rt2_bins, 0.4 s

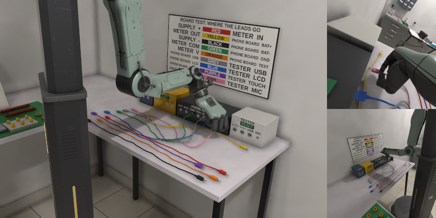R 509 65 37, 14 4 -99, 26 -97 0, 0, tips 22 44 128, 25 63 131, 8 52 82, -13 50 73. Base. Camera -195 -1003 643, 36 85 -38, 93 -38 3

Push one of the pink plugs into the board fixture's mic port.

0 135 132 128 127 132 128 255 128 128 128 128 128 128 128 128 128 128 128 128 128 128 128
